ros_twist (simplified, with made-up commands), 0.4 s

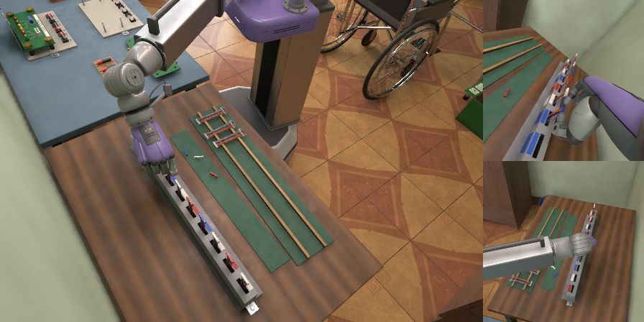R 578 613 910, -2 5 -100, -11 99 5, 4, tips 18 30 104, 18 65 105, 7 33 75, -8 29 68, -17 31 60. Base. Camera 651 1084 1593, -30 -50 -81, -90 43 7

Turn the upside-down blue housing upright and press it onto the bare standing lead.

twist: {linear: {x: -0.001, y: 0.000, z: 0.019}, angular: {x: 0.01, y: 0.01, z: 0.00}}
gripper: {position: 0.001}
thumb: {thumb_x: 0.000, thumb_y: 0.000, thumb_z: 0.000}
index: {index_x: 0.000, index_y: 0.000, index_z: 0.000}
middle: {middle_x: 0.000, middle_y: 0.000, middle_z: -0.005}
ring: {ring_x: 0.001, ring_y: 0.000, ring_z: -0.006}
little: {little_x: 0.000, little_y: 0.000, little_z: -0.003}
cmd_vel: {linear: {x: 0.000, y: 0.000}, angular: {z: 0.000}}
